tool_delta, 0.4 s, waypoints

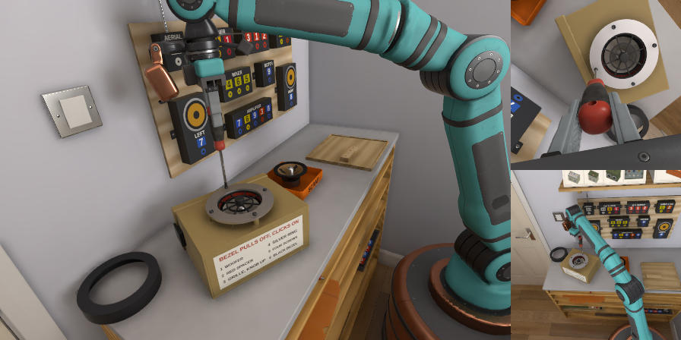R -104 161 568, 0 100 0, 36 -1 -93, 30. Camera 1301, -5 46 89, 99 10 0

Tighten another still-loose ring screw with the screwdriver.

R499502504500500622491
